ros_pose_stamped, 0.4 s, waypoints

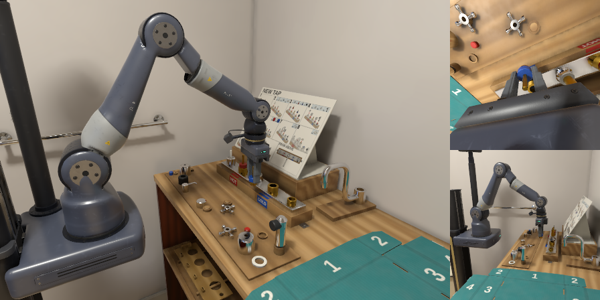R 538 -46 118, -1 0 -100, 13 99 0, 30. Base. Camera 51 -730 510, 46 82 -34, 87 -49 -1
pose: {position: {x: 0.5378, y: -0.0459, z: 0.1176}, orientation: {x: -0.066, y: -0.998, z: 0.001, w: 0.002}}
gripper: {position: 0.0301}
base: {forward: 0.0000, left: 0.0000, turn_left: 0.000}

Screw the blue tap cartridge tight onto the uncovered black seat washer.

pose: {position: {x: 0.6097, y: -0.0521, z: 0.1178}, orientation: {x: -0.069, y: -0.998, z: -0.001, w: -0.001}}
gripper: {position: 0.0006}
base: {forward: 0.0000, left: -0.0001, turn_left: -0.001}
